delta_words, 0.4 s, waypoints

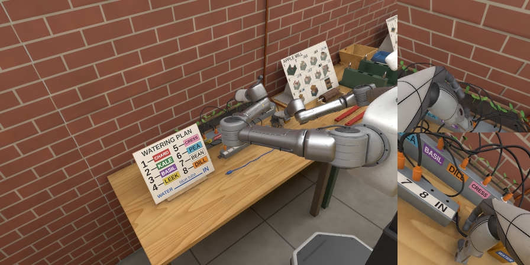R 381 997 1292, -1 100 0, -55 0 83, 9, tips 17 33 122, 18 69 124, 7 47 80, -11 43 71. L 185 746 1283, 33 69 65, 91 -6 -41, 11, tips 17 -31 122, 18 -71 124, 7 -47 80, -11 -44 71. Base. Camera 1003, -7 60 80, 99 12 0

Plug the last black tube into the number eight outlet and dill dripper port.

R right 0 close 9t501507500i501492500m500501500r500499500 L right 0 close 1t500500500i500500500m500500500r500500501 B500500500
